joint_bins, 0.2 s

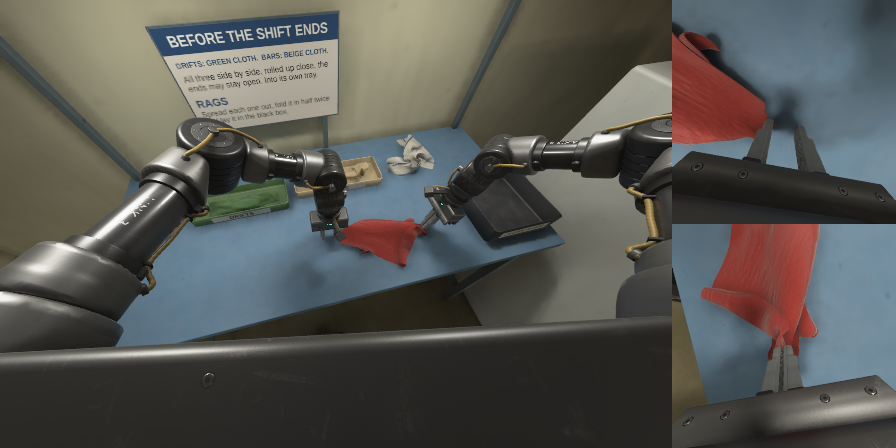R joints 89 45 -124 91 -45 13 36, 504 -321 46, -6 30 -95, 98 19 0, 2. L joints 81 -5 -116 74 -64 -2 -3, 495 -1 15, 0 1 -100, -11 99 1, 30. Torso joints 839. Base. Head -3 57. Camera 119 -4 671, 54 -3 -84, -5 -100 0

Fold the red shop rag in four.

128 128 128 128 128 128 128 0 130 130 129 133 126 128 130 70 128 128 128 128 128 128
